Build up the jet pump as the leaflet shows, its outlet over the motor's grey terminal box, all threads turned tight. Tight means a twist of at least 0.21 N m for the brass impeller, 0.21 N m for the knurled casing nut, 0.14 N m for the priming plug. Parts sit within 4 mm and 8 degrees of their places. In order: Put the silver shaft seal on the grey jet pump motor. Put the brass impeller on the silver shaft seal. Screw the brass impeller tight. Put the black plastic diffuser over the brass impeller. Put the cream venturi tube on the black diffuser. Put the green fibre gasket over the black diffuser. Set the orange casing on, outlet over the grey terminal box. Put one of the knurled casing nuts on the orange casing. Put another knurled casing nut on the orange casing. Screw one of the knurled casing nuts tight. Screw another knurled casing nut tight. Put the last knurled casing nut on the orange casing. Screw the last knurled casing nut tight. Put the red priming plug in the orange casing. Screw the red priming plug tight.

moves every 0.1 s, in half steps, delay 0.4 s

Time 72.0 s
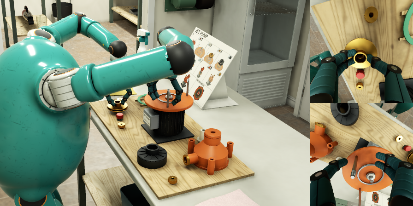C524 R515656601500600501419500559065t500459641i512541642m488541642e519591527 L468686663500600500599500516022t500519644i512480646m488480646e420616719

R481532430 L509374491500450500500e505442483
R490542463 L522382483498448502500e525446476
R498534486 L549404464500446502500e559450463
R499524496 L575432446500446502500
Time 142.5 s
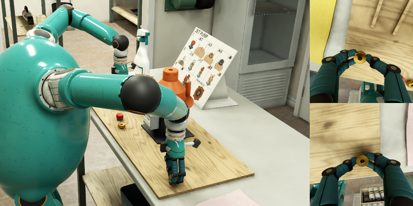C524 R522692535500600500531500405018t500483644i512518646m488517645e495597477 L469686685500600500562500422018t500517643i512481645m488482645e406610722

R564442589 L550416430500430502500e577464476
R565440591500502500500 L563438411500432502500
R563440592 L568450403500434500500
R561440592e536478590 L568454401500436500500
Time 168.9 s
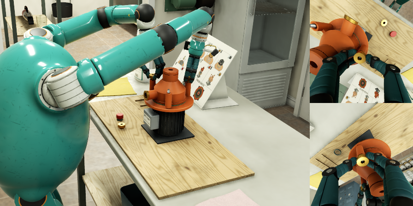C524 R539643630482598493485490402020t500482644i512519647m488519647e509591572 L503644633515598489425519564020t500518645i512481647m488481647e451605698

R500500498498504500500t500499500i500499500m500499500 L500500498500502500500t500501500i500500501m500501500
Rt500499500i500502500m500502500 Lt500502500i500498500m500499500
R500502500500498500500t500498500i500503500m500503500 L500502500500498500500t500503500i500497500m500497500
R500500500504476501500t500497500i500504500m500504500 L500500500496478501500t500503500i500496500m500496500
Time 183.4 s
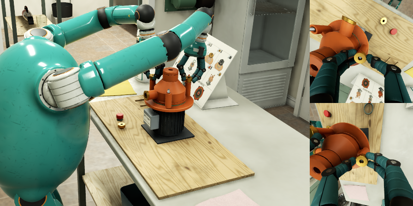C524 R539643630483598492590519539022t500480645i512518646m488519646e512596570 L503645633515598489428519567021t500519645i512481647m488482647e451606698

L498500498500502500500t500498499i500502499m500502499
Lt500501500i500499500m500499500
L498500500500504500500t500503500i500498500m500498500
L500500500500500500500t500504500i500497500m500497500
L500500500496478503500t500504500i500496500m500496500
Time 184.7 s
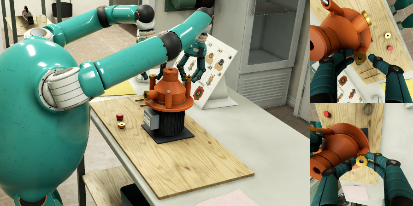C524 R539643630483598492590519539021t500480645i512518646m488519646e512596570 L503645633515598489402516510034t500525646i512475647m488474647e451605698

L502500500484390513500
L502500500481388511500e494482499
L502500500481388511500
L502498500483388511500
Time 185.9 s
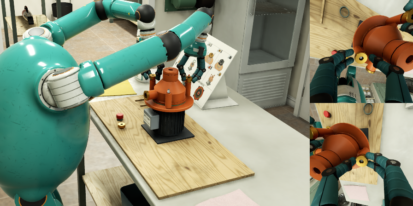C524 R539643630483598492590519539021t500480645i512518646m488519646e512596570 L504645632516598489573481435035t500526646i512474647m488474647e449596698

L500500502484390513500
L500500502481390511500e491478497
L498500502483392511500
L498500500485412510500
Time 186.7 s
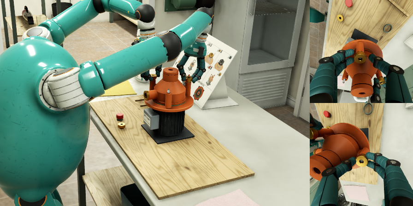C524 R539643630483598492590519539021t500480645i512518646m488519646e513596570 L504645633515598489560499580035t500526646i512474647m488474647e446589697

hold
R500500498496524499500t500512496i500493498m500492498e496490503 Lt500496500i500504500m500505500
R500500498489552496500t500522490i500485495m500484495 Lt500489500i500511500m500506500
R500500500485576492500t500526486i500481492m500480492 L500500500500498500500t500495500m500506500
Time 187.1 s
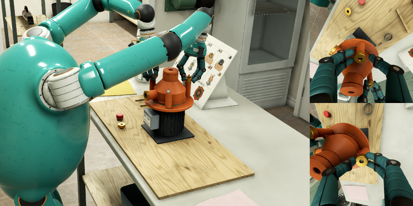C524 R539643630483598492590519539021t500480645i512518646m488519646e512596570 L504645633516598489541504591035t500526646i512474647m488474647e445587697

R500500500483592493500t500525487m500481492 Lt500495500i500505500m500506500
R500500500483598493500t500521490i500484494m500484494 L500500500500498500500t500498499i500502499m500502499
R502500500483598493500t500522489i500483494m500483493e494490503 L500502500500502500500t500486495i500510496m500510496
R502500500482592491500t500525487i500481493m500480492 L500502500504524497500t500475488i500520492m500518492
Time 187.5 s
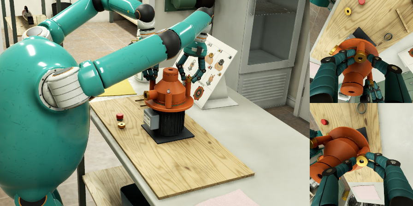C524 R538643630483598492597518515020t500481645i512518646m488518646e512594570 L504645633516598489541504591024t500520646i512480647m488479647e445587697

R500500498485586492500t500528485i500479492m500478491 L500500500509550495500t500475488
R500498498487576494500t500530484i500478491m500477490 L500500500513578492500t500477489m500518493
R499498496487566494500t500529484i500477490m500476489 L502500498517598489500t500475487i500521491m500520492
R497500496489554496500 L500500498519606489500t500472485i500524489m500521491
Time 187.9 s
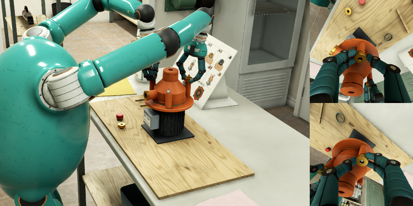C524 R538644630482598492583511446019t500482644i512517645m488518646e511593571 L504645633516598488543504590021t500519645i512481647m488481647e445587697

R493498497491544497500i500480491 L498500498518608487500t500469482i500528487m500523490e504512501
R493498495494534499500 L498500500516600487500
R491496495494524499500i500483493m500475489 L498498502515590490500m500521491
L498498502513576490500i500526488m500523490
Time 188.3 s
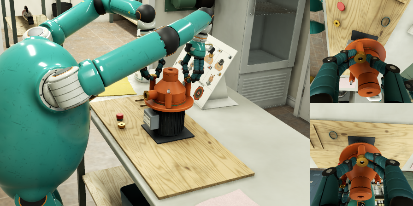C524 R539644630483598492545501411017t500482644i512515645m488518646e511592571 L504645633515598489586492550019t500517645i512481647m488483646e447590697

R487496496498504500500i500483492m500475489 L501498506511564490500i500527488m500521492
L502496510511554492500t500469483i500529487m500519493
L502496512509546493500i500528488m500520491
L504494514507532493500
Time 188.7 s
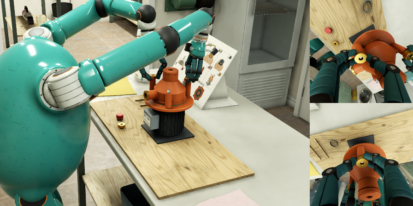C524 R540644630483598493524497403016t500482644i512512644m488519646e510592571 L504645632515598488597484482018t500517645i512481646m488484645e448593697

L504496516505522495500
hold
hold
L507494517504500497500t500472484i500528487m500515493
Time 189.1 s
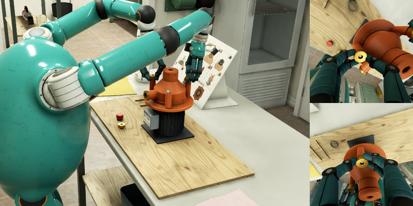C524 R540644630484598493523497403016t500482644i512511644m488519646e510592571 L504646631515598487583481447014t500516644i512480647m488489644e449595697

hold
hold
Rt500523489i500488494m500481492 Lt500478489i500522491m500511495
R487498496496500503500t500508497i500496498m500493498 L507492517504500497500t500492497i500508498m500504499
Rt500499500i500501500m500501500 Lt500501500i500499500m500499500
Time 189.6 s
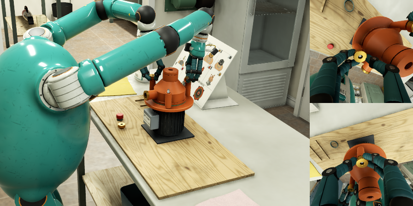C524 R540644630484598493523497403016t500482644i512511644m488519646e510592571 L504646631514598487578481441013t500515644i512480647m488490643e449596698

Rt500499500i500502500m500502500 L507494517504502497500t500502500i500498500m500498500
R488498500498500502500t500499500i500502500m500504500 Lt500502499i500497499m500498499
R494498503t500499499i500502499m500506500 L506494511t500502499i500496499m500499499
R496480503t500490500i500513501m500511500 L504478512t500511500i500491499m500487501
R496454503500496500500t500487500i500517501e485478510 L498462514500494500500t500514501m500484502
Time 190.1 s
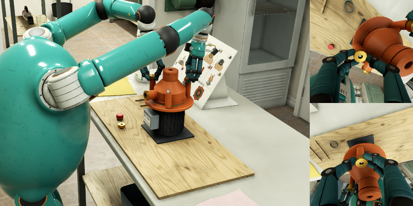C524 R540644630483598493522496403020t500479645i512513644m488519646e510592571 L504645631514598488578481440017t500517645i512478648m488488644e449596697

R498430502502490500500t500491500i500516501e476470518 L480472527501476506500i500495500m500484502
R494418501504480499500t500497500i500507501 L459496547502458514500t500504500m500493501e465482524
R476404500506468501500i500501500 L444516567503444518500m500499501
R451396499508458501500i500498500 L441524576505438519500
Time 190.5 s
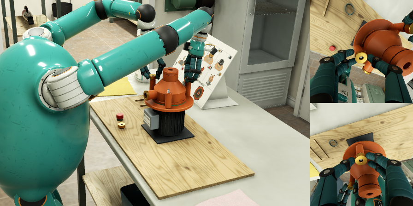C524 R538642630482598492522496402030t500475645i512520645m488525646e510591571 L504644633515598489577481439029t500523645i512474647m488480644e448595698

R422408496508456501500i500498500 L447526565507444517500t500499500
R400426493508456499500 L459520549506456513500
R389436491508458499500e483438452 L474510530505472507500
R385440491506458501500e476446463 L486506516503486506500
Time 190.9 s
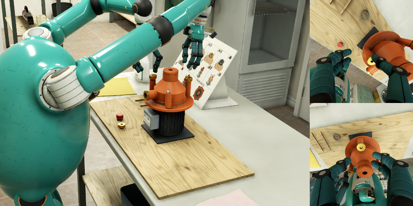C524 R536625630484598493535499407049t500467645i512533646m488531646e505584574 L497642643509599494592489462048t500533645i512469647m488468646e441592702

R384442493506458501500e474454474 L493502507500494502500
R386444495506460501500e473462482
R386442493506460501500e470462488
R384446493506458501500e467466495
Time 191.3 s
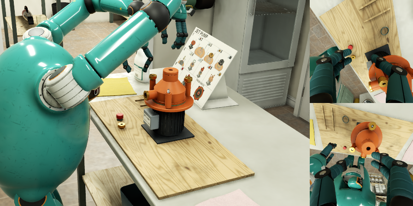C524 R516608629487599494564503423047t500467645i512532646m488531646e501571565 L487646654501600499600499495046t500532645i512469647m488469647e434592708

R384466493506450501500e471474496
R390492495506444501500
R428550495506444501500
R467596497506446499500
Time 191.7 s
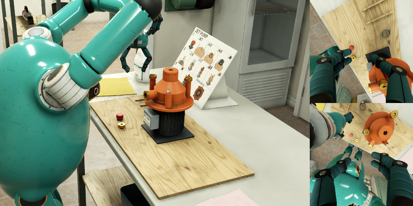C524 R491595628490599495584506447047t500467645i512531646m488531646e495561560 L487646655500600499600500497046t500532645i512469647m488469647e433592708

R497626496506452499500
R508628497506456501500e550552498
R508628499504458501500e546554499
R508628499504458499500
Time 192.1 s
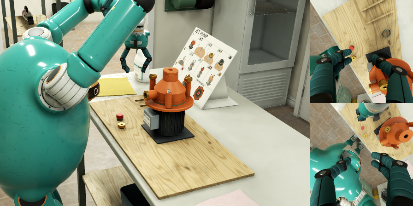C524 R469595626493600496598507484047t500467645i512531646m488531646e492559560 L486646655500600499600500497046t500532645i512469647m488469647e433592708

R508626499504458497500
R508628499504460497500
R508628499504460497500
R508626497504458497500e526566514
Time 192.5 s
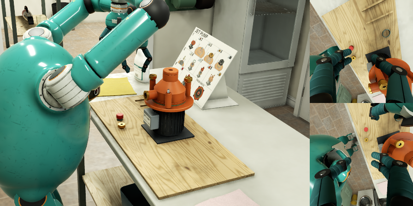C524 R470622626494600497598506518047t500467645i512531646m488531646e503570560 L487646655500600499600500497046t500532645i512469647m488469647e433592708

R508624497504458497500e521564517
R506620499504460497500e519566517
R504604499502466500500e515562516
R506578499502474498500
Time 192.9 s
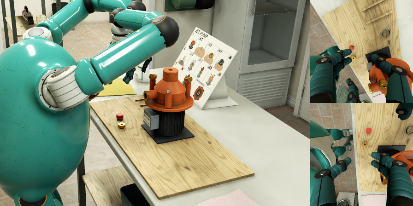C524 R472650626497600498588503547047t500467645i512531646m488531646e511584563 L487646655500600499600500497046t500532645i512469647m488469647e433592708

R504550499502484498500
R502528498502492500500
R500512500
R500504500500500500500
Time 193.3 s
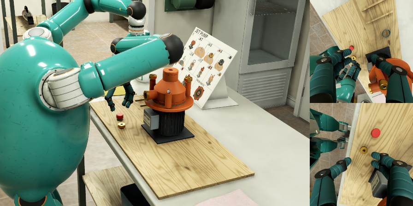C524 R473675626499600499571501571047t500467645i512531646m488531646e515598567 L487647655500600499600500497046t500532645i512469647m488469647e433592708

hold
hold
hold
R502512502t500504500i500496500m500496500
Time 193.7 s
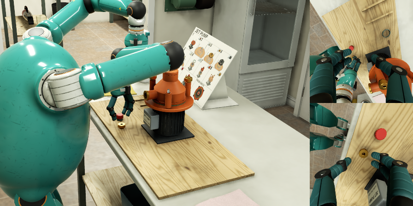C524 R474683625500600500565500576047t500467645i512531646m488531646e515603568 L487646655500600500600500497046t500532645i512469647m488469647e433592708

R505526503
R505538503t500500501i500500501m500499500
R505542503t500508499i500494499m500494499
R502540502t500502500i500499500m500499500
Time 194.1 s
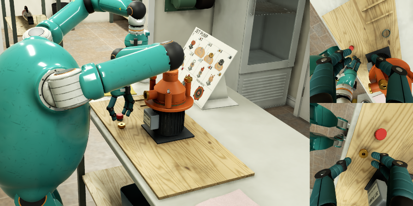C524 R474683626500600500565500576047t500467645i512531646m488531646e515603568 L487646655500600500600500497046t500532645i512469647m488469647e433592708

R500530500t500509498i500493499m500493499
R500516498t500498501i500501501m500501501
hold
R500500500
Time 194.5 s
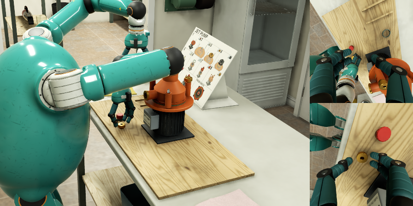C524 R475691626500600500565500576038t500472645i512527646m488527646e516608569 L487646655500600499600500497046t500532645i512469647m488469647e433592708

Rm500502500
Rt500505500i500495500m500495500
R500500500500498500500t500513500i500488500m500488500
Rt500509497i500493498m500493498
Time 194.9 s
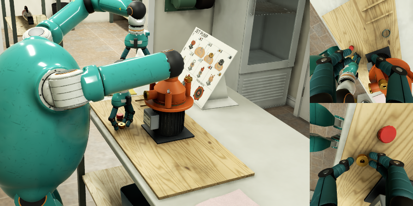C524 R475694626500600500565500576037t500472646i512527647m488526647e516610570 L487646655500600500600500497046t500532645i512469647m488469647e433592708

R500500500t500520492i500483494m500484494
R500500500500498500500t500529485i500476490m500476490
Rt500530484i500475489m500474489
Rt500524488i500480492m500479492
Rt500520491i500483494m500482493
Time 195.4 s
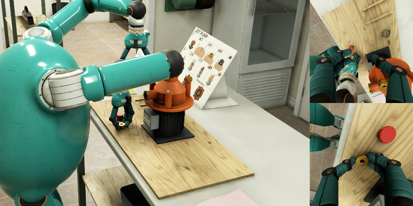C524 R475694626500600500564500576022t500480646i512520647m488519647e516610570 L487646655500600499600500497046t500532645i512469647m488469647e433592708

R500496500500498500500 L500504498
R500482500 L491524491
R503464495500496500500 L479548485
R509454480500484500500 L470576476
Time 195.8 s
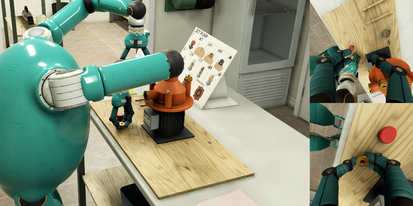C524 R475694626500600500564500577018t500483644i512518645m488518646e516610570 L487646655500600500600500497046t500532645i512469647m488469647e433592708

R513446464500470500500t500522490i500482493m500481493e509460456 L463594469
R523436440500452500500t500525488i500479492m500479492e516452431 L460600466502500502500
R531424422500438500500t500527486i500477490m500476490 L462594465
R533422412498430500500t500529485i500476490m500475489 L467580471e518534499
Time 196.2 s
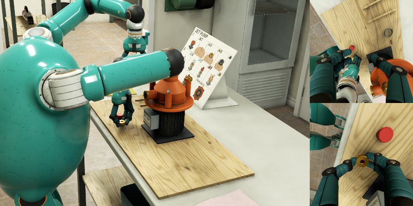C524 R475690626500600500562500578018t500482644i512518646m488518646e516608569 L485651653500600500600500497046t500532645i512469647m488469647e433594709

R537418413498428500500 L477556479e512522498
R545414424498424500500 L484536488
R554414443498422500500 L489522494
R569410473498420500500 L497508496
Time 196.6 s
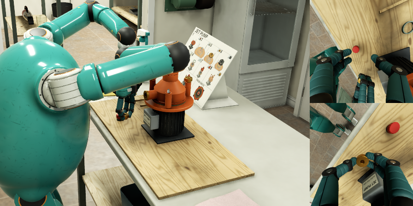C524 R480677614500600501533499594018t500483644i512518646m488518646e519599554 L476672647499600501600501497046t500532645i512469647m488469647e437603709

R581412502498422500500
R588416523498424500500
R588420533498426500500e499492520
R589426537498426500500e499490533
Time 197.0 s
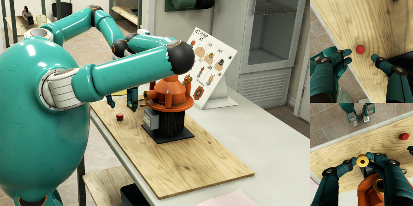C524 R489659598500600501478499598018t500483644i512518646m488518646e519592530 L472681643500600500600500497046t500532645i512469647m488469647e439606709

R582438534500426498500e499494536
R558476523500434498500
R532514511500448500500
R513526506500468500500
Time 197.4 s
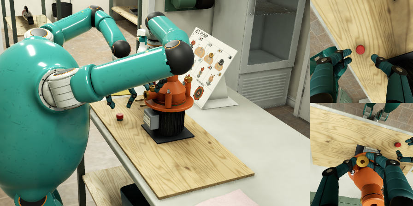C524 R507640600499600500429499571018t500483644i512518646m488518646e518590527 L472681643500600500600500497046t500532645i512469647m488469647e440607709

R504518501502484498500
R500510500500492498500
R498504500
hold
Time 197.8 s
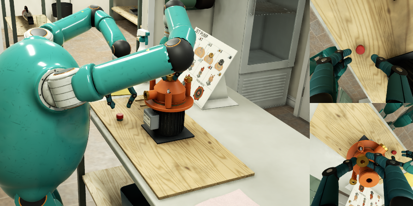C524 R520634605499600500405499530018t500483644i512518646m488518646e519592533 L472681643500600500600500497046t500532645i512469647m488469647e439607708

hold
hold
R494506485
R488510474
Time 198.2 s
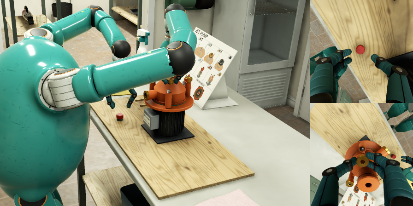C524 R520637606500600499403500522018t500483644i512518646m488518646e520593533 L472681643500600500600500497046t500532645i512469647m488469647e439607708

R490514477
R497518490
R500520498
R500518500
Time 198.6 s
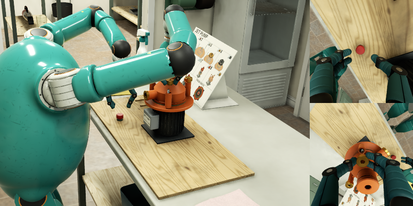C524 R519638604500600499403500522018t500483644i512518646m488518646e520593532 L472681643500600500600500497046t500532645i512469647m488469647e439607708

hold
hold
hold
R498500500500502500500t500515494i500487495m500487495
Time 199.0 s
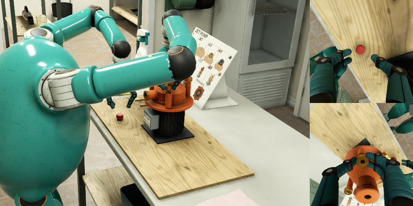C524 R519641602500600499403500523018t500483644i512518646m488518646e520595529 L472681643500600500600500497046t500532645i512469647m488469647e439607708

Rt500501500i500499500m500499500
R500500498500502500500t500499500i500501500m500501500
R500500498502498500500t500498500i500503500m500503500
R500500498512478498500t500498499i500504500m500504500
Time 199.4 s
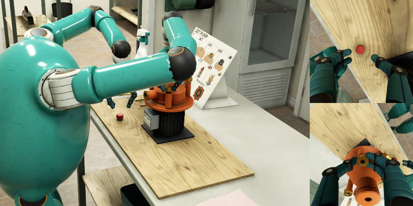C524 R519642602500600499403500523018t500483644i512518646m488518646e520596529 L472681643500600500600500497046t500532645i512469647m488469647e439607709

R500500498522450497500t500496500i500506500m500505500e498510458
R499500496525422492500t500494500
R500498498522402486500t500495501m500503500
R500500500514396484500t500497501
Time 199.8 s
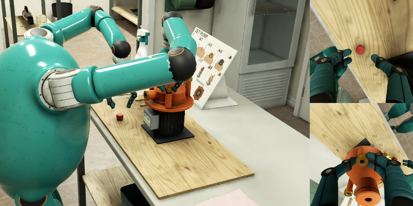C524 R519642602500600501402500521024t500479645i512520646m488520646e520596528 L472681643500600500600500497046t500532645i512469647m488469647e439607709

R500500502505394481500e503512491
R500500502499394480500
R498500500499396480500
R498498500500414484500
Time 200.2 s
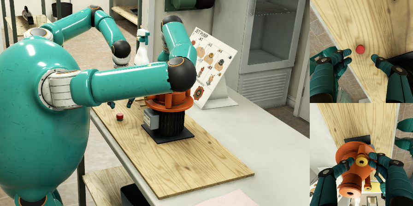C524 R519642601502598518408508462034t500474645i512525646m488525646e520600519 L472681643500600500600500497046t500532645i512469647m488469647e439607708

R498500500498436488500
R498500500499466492500
hold
hold
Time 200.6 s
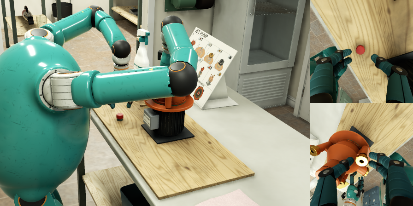C524 R518642602502598519461518410035t500473646i512525646m488525646e521603518 L472681643500600500600500497046t500532645i512469647m488469647e440607709

R502500500
R502500500500500500500t500504500i500496500m500496500
R500500500500498500500t500505500
Rt500505500i500496500m500495500
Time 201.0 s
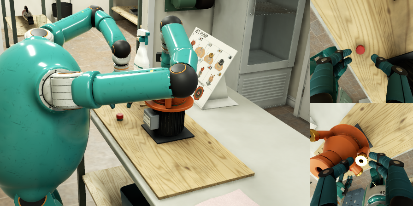C524 R518642602502598519482519403035t500473646i512525646m488525646e521604519 L472681643500600500600500497046t500532645i512469647m488469647e440607709

R500500500500498500500t500505500i500496500m500495500
R500500500500502500500t500505500i500496500m500495500
R500500500501522504500t500500499i500496500m500496500e497490496
R500500500502548510500t500502499i500499500m500499500
R502502500500578516500t500506498i500497499m500497499
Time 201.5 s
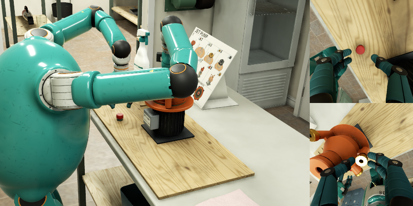C524 R518642602502598519483519403027t500478646i512522646m488522646e521604519 L472681643500600500600500497046t500532645i512469647m488469647e440607709

R502500500501598520500t500511497i500496498m500494498
R502500498501606520500i500495498m500493497e495486495
R502500498501608520500t500510497i500494498m500492497
R500500498501608520500
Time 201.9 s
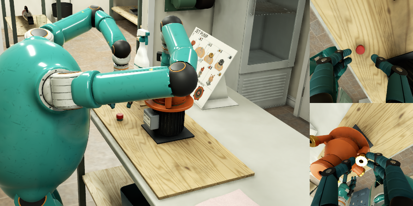C524 R518642602502598519466519408024t500478645i512519647m488519647e521603518 L472681643500600500600500497046t500532645i512469647m488469647e440607709

R499502496501610520500i500493498e495484493
R499502496501610520500m500492497
R499500496501608522500
R499500496503608522500e493486495
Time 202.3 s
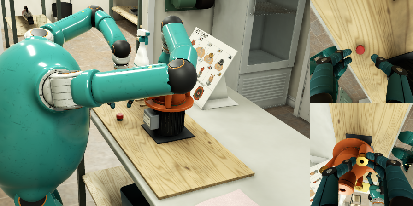C524 R519642602502598519410510457021t500481645i512519646m488519647e520601518 L472681643500600500600500497046t500532645i512469647m488469647e439607709

R498500498503608520500
R498500498501608520500
R498502498501608522500e495486497 L498502500
R498500498503610522500t500507498m500490497
